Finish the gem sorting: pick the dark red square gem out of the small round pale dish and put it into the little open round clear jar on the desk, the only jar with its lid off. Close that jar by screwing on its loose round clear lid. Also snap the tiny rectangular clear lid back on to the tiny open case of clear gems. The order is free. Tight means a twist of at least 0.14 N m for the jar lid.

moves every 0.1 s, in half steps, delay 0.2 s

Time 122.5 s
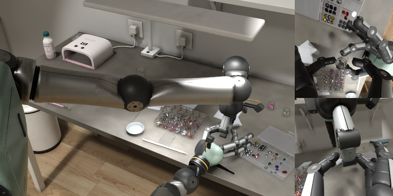C537 R561695460564483575576505435018t500481645i523578645m500517646r477578645e480675345 L562694459501600500449500414035t500528629i523397629m500475630r477398629e487635435

hold
L493494496
L493494496
L493494496m500500501
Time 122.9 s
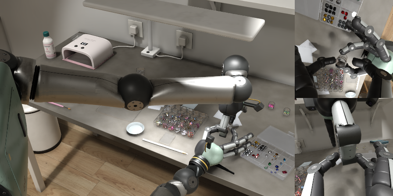C537 R561695460564483575576505435018t500481645i523578645m500517646r477578645e480675345 L561693459501600499449500414036t500528629i523397629m500474630r477398629e488634435

hold
L495494496
hold
L495496496m500502499
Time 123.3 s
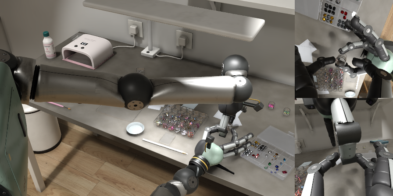C537 R561695460564483575576505435018t500481645i523578645m500517646r477578645e480675345 L561692458501600499449500414037t500528629i523397629m500473632r477398629e488634435

hold
L493496496
L493492494m500502499
L493490494e499504504
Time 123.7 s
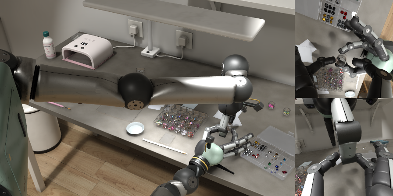C537 R561695460564483575576505435018t500481645i523578645m500517646r477578645e480675345 L561692458501600499449500414036t500528629i523397629m500474631r477398629e488634435

L492492493e495514509
Le494516507
L494496498500498500500
L498496501500488500500
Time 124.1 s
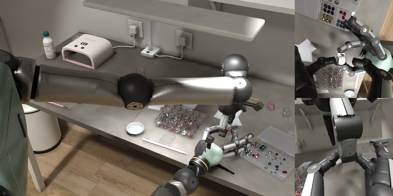C537 R561695460564483575576505435018t500481645i523578645m500517646r477578645e480675345 L560692458501600500449500414035t500528629i523397629m500475631r477398629e487635436

L500496506500476500500m500501499
L502496507500472500500
L500496506500476500500m500499500
L499496502500486500500
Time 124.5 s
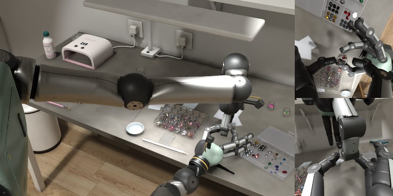C537 R561695460564483575576505435018t500481645i523578645m500517646r477578645e480675345 L561691459500600499462500408035t500528629i523397629m500475630r477398629e488634436

Lm500499501
hold
L494496498
hold
Rt500511496i500501499m500486495r500501499 Lt500498500m500502500
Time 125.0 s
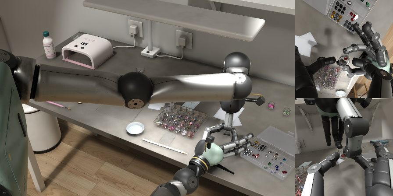C537 R561695460564483575576505435018t500481645i523578645m500517646r477578645e480675345 L562691460500600499467499405036t500528629i523397629m500474631r477398629e488634436

Rt500516493m500478490 L495496496t500494500m500505500
Rt500517493m500476489 Lt500491500m500509500
Rt500517493m500475489
Ri500499500m500474488r500499500 L495496496t500498498i500502502m500505497r500502501
Lt500495496i500506505m500510494r500505505
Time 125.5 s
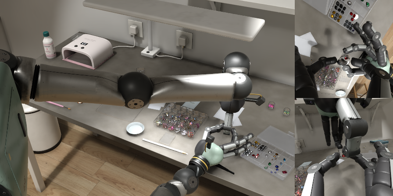C537 R561695460564483575576505435016t500482644i523579645m500517646r477579645e480675345 L562691460500600499467499405022t500521630i523397629m500481631r477398629e488634436

Lt500491493m500517489r500506505
Lt500490494i500506505r500506505
Lt500487493i500506505m500518491r500506505
Li500506505r500507505
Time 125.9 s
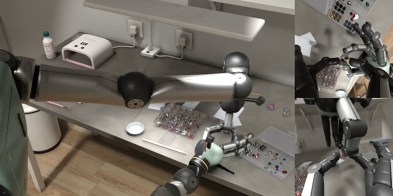C537 R561695460564483575576505435016t500482644i523578645m500516646r477578645e480675345 L562691460500600499467499405019t500521628i523403634m500484628r477403634e488634436

Lt500486493i500507505r500507505
Lr500507504
Lt500487493m500518491r500507504
L495496496502512501500t500488493i500503502m500517491r500506503
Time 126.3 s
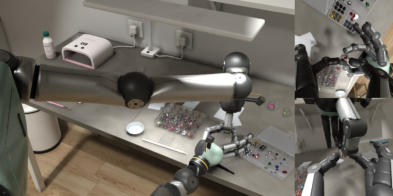C537 R561695460564483575576505435016t500482644i523578645m500516646r477578645e480675345 L562691460500600499467499405019t500520629i523410639m500483629r477411640e488634436

L495498496502522501500i500503502m500517492r500506503
L495498496500528500500t500489493i500503502m500516492r500506503
L494498498500528500500r500505503
L494498498500528500500t500490494m500515492r500504502
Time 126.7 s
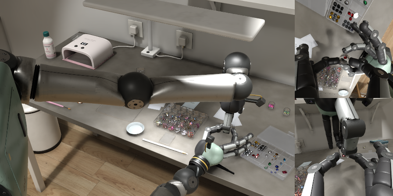C537 R561695460564483575576505435016t500482644i523578645m500516646r477578645e480675345 L562691459500600500455500411019t500520629i523413641m500483630r477418643e488634436

L495498496500528500500m500515493
L496498499500528500500m500514493
Rm500477490 L496496499501526498500
Rt500515494m500478491 L496496501501516498500
